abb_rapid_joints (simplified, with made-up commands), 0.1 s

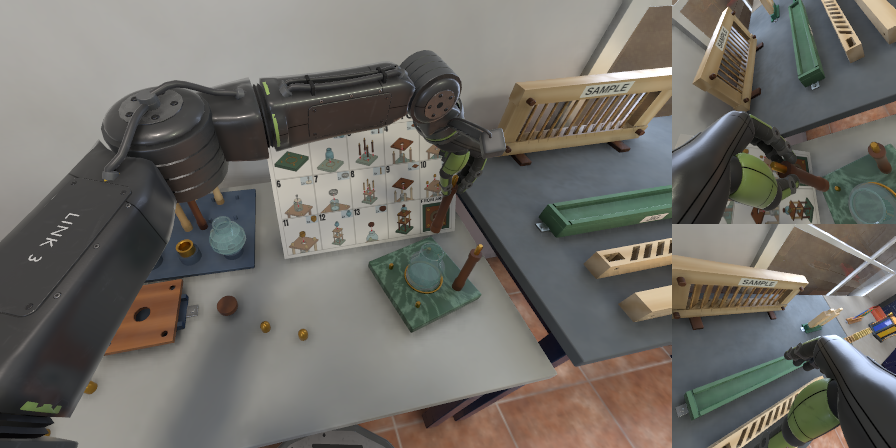R joints 92 64 -54 79 -127 101 -140, 522 -523 1091, -1 0 -100, 76 -64 0, 96, tips 15 -12 123, 21 106 124, 4 106 125, -13 107 122, -28 104 102. L joints 96 -6 -92 64 89 -54 13, 515 -199 938, 0 0 -100, -51 86 0, 12, tips 15 -34 124, 23 -59 125, 5 -63 125, -10 -43 55, -22 -42 51. Torso joints 341. Base. Camera 101 -2 1307, 66 2 -75, 2 -100 0
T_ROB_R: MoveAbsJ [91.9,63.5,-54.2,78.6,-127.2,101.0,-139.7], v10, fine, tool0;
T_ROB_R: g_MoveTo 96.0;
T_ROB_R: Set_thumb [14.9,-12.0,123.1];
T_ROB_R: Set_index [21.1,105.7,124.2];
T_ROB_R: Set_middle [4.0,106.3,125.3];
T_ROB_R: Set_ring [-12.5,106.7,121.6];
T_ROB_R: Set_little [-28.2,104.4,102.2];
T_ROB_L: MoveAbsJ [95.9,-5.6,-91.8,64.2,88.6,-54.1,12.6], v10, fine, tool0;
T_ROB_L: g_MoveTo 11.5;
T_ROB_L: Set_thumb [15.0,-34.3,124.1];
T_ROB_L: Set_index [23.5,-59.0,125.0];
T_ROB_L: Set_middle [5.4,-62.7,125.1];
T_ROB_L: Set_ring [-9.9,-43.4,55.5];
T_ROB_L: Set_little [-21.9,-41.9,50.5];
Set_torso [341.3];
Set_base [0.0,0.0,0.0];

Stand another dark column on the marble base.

T_ROB_R: MoveAbsJ [91.8,63.6,-54.2,78.7,-127.2,101.0,-139.6], v10, fine, tool0;
T_ROB_L: MoveAbsJ [92.6,-5.5,-93.3,64.5,85.9,-51.6,13.0], v300, fine, tool0;
T_ROB_L: g_MoveTo 0.0;
T_ROB_L: Set_thumb [16.3,-52.0,118.1];
T_ROB_L: Set_index [21.8,-51.2,122.4];
T_ROB_L: Set_middle [5.4,-52.8,121.1];
T_ROB_L: Set_ring [-10.0,-43.7,55.3];
T_ROB_L: Set_little [-21.5,-41.9,50.5];
Set_base [-0.1,0.1,0.0];
